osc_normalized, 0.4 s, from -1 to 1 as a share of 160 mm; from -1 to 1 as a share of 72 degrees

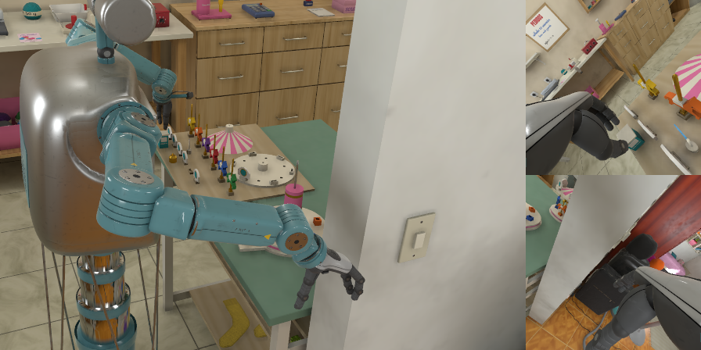R 347 -570 265, 0 0 -100, 100 0 0, 96, tips 15 -12 123, 21 106 124, 4 106 125. L 334 595 107, 0 -1 -100, -10 -100 1, 30, tips 15 -24 125, 21 -70 125, 4 -69 125. Base. Camera -193 -1385 1084, 37 79 -50, 92 -39 7

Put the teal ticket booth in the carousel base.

[0.000, 0.000, 0.000, 0.000, 0.000, 0.000, -1.00, 0.000, 0.000, 0.000, 0.000, 0.000, 0.000, 0.000, 0.000, 0.000, -0.005, 0.043, -0.082, -0.002, -0.002, 0.026, 0.37, 0.000, 0.000, 0.000, 0.000, 0.000, 0.000, 0.000, 0.000, 0.000, 0.000, 0.000, 0.000]
